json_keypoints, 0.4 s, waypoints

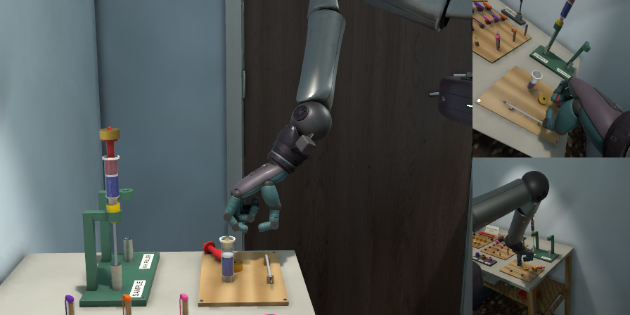R 552 55 74, 0 14 -99, 100 -5 0, 9, tips 17 30 106, 18 63 108, 6 44 74, -9 41 66, -21 39 60. Base. Camera 700 1121 446, -11 -97 -21, -99 11 -1
{"arm": {"points": [551.3, 37.9, 192.3, 537.6, 55.5, 73.6, 566.1, 54.1, 73.5], "thumb": [17.4, 30.0, 106.2], "index": [17.9, 63.4, 107.8], "middle": [6.0, 43.6, 74.3], "ring": [-9.5, 40.7, 65.5], "little": [-21.2, 38.9, 59.8]}, "base": [0.0, 0.0, 0.000]}

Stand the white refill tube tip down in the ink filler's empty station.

{"arm": {"points": [530.5, 34.2, 179.7, 518.3, 56.0, 61.6, 545.3, 54.1, 61.5], "thumb": [17.2, 29.8, 106.5], "index": [18.0, 62.7, 107.8], "middle": [6.0, 43.7, 74.3], "ring": [-9.5, 40.7, 65.6], "little": [-21.0, 38.9, 59.9]}, "base": [0.2, 0.1, 0.000]}
